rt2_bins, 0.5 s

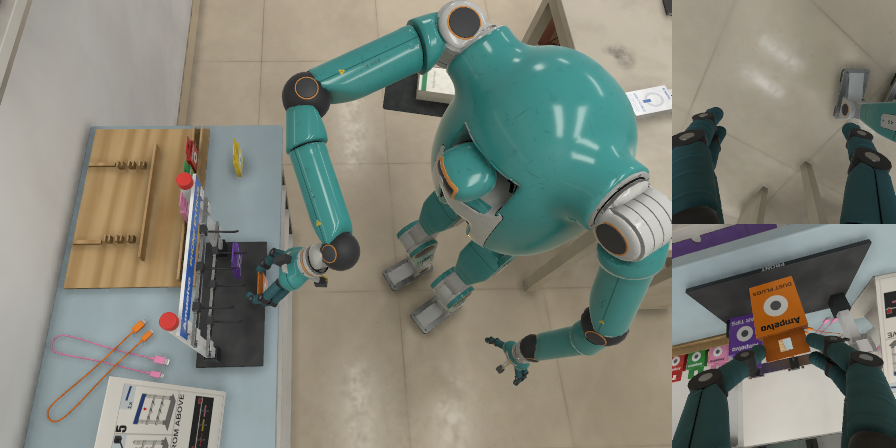R 590 -80 928, 62 -34 -70, 59 79 14, 45, tips 0 -28 146, 12 32 147, -12 36 147. L 30 364 351, 0 0 -100, 2 -100 0, 126, tips 0 75 145, 12 -74 147, -12 -74 147. Base. Camera 629 243 1916, -23 -33 -92, -85 53 3

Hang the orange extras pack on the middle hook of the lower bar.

0 137 127 127 129 128 129 194 128 128 128 128 128 128 128 128 128 128 128 128 128 128 128 0 128 128 128 128 128 128 128 128 128 128 128 128
